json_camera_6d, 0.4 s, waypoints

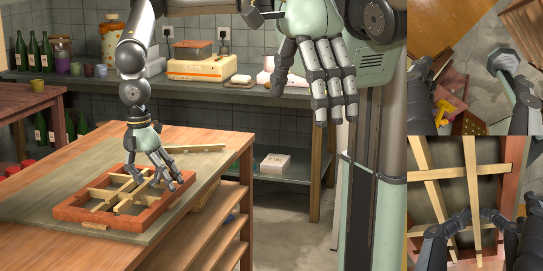R -143 115 1485, 9 95 28, 93 2 -37, 6, tips 0 -12 143, 23 82 144, 0 11 145, -23 79 145. L 136 -50 799, 2 95 31, -39 -28 88, 126, tips 0 76 145, 23 -74 147, 0 -74 147, -23 -74 147. Base. Camera 628, -2 -95 -31
{"right": {"position": [-0.143, 0.115, 1.485], "rotation": [0.358, -0.297, 0.885, 0.929, 0.017, -0.370], "gripper": 0.006, "thumb": [0.000, -0.012, 0.143], "index": [0.023, 0.082, 0.144], "middle": [0.000, 0.011, 0.145], "ring": [-0.023, 0.079, 0.145]}, "left": {"position": [0.136, -0.050, 0.799], "rotation": [-0.922, 0.142, -0.360, -0.387, -0.279, 0.879], "gripper": 0.126, "thumb": [0.000, 0.076, 0.145], "index": [0.023, -0.074, 0.147], "middle": [0.000, -0.074, 0.147], "ring": [-0.023, -0.074, 0.147]}, "base": [0.000, 0.000, 0.000]}

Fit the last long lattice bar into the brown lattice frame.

{"right": {"position": [-0.143, 0.127, 1.489], "rotation": [0.358, -0.292, 0.887, 0.926, -0.010, -0.377], "gripper": 0.000, "thumb": [0.000, 0.014, 0.128], "index": [0.023, 0.082, 0.144], "middle": [0.000, -0.028, 0.118], "ring": [-0.023, 0.079, 0.145]}, "left": {"position": [0.136, -0.050, 0.799], "rotation": [-0.922, 0.143, -0.360, -0.387, -0.280, 0.879], "gripper": 0.126, "thumb": [0.000, 0.076, 0.145], "index": [0.023, -0.074, 0.147], "middle": [0.000, -0.074, 0.147], "ring": [-0.023, -0.074, 0.147]}, "base": [0.000, 0.000, 0.000]}
